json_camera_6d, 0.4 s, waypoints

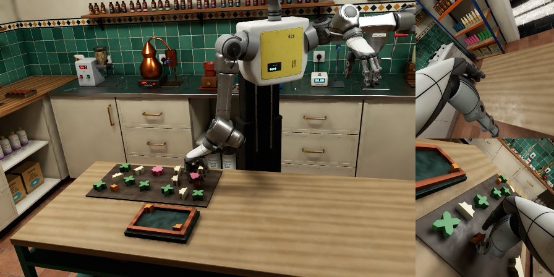R -45 163 1476, 8 91 40, -100 5 8, 16, tips 15 28 134, 16 73 135, 7 47 80, -11 43 71. L 538 -211 1304, 7 91 40, -34 -36 87, 104, tips 9 10 133, 25 -112 135, 6 -113 135, -11 -113 131. Base. Camera 1631, -7 -91 -40
{"right": {"position": [-0.045, 0.163, 1.476], "rotation": [-0.055, 0.405, -0.913, -0.996, 0.046, 0.081], "gripper": 0.016, "thumb": [0.015, 0.028, 0.134], "index": [0.016, 0.073, 0.135], "middle": [0.007, 0.047, 0.080], "ring": [-0.011, 0.043, 0.071]}, "left": {"position": [0.538, -0.211, 1.304], "rotation": [-0.937, 0.199, -0.288, -0.344, -0.359, 0.868], "gripper": 0.104, "thumb": [0.009, 0.010, 0.133], "index": [0.025, -0.112, 0.135], "middle": [0.006, -0.113, 0.135], "ring": [-0.011, -0.113, 0.131]}, "base": [0.000, 0.000, 0.000]}

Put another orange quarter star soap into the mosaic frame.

{"right": {"position": [-0.044, 0.178, 1.483], "rotation": [-0.055, 0.404, -0.913, -0.996, 0.046, 0.081], "gripper": 0.016, "thumb": [0.015, 0.028, 0.134], "index": [0.016, 0.073, 0.135], "middle": [0.007, 0.048, 0.080], "ring": [-0.011, 0.043, 0.071]}, "left": {"position": [0.538, -0.211, 1.304], "rotation": [-0.937, 0.199, -0.289, -0.344, -0.358, 0.868], "gripper": 0.104, "thumb": [0.009, 0.010, 0.133], "index": [0.025, -0.112, 0.135], "middle": [0.006, -0.113, 0.135], "ring": [-0.011, -0.113, 0.131]}, "base": [0.000, 0.000, 0.000]}
